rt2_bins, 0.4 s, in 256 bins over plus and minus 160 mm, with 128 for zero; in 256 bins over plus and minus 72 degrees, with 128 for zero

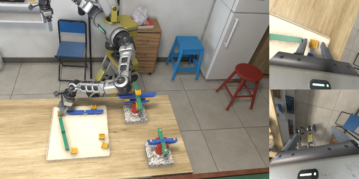R 387 -259 343, 0 0 -100, 0 -100 0, 110. L 519 246 57, 48 -12 -87, -26 -97 0, 47. Base. Camera 751 1262 1204, -44 -58 -69, -84 53 10

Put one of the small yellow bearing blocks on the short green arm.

0 128 128 128 128 128 128 0 127 128 106 128 128 128 146 128 128 128
